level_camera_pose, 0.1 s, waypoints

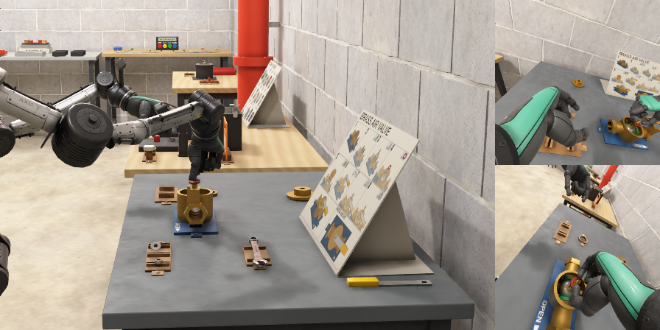R -123 432 1880, -16 99 2, 10 0 100, 6, tips 17 32 106, 18 62 108, 6 43 74, -10 40 67, -21 39 59. L -219 356 2128, 33 61 -72, -91 0 -42, 25, tips 15 -19 124, 15 -75 125, 6 -44 74, -10 -40 66, -21 -39 59. Base. Camera 534, 0 20 98, 100 0 0
R469608720484599502510500600006t500500500i500500500m500500500r500500500l500500500 L445589782533561428409500458025t500500500i500500500m500500500r500500500l500500500 B500500500

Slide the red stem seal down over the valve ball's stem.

R469611720484599502511500599001t500503498i501495498m500500497r500500498l500500497 Li501500500 B500499500
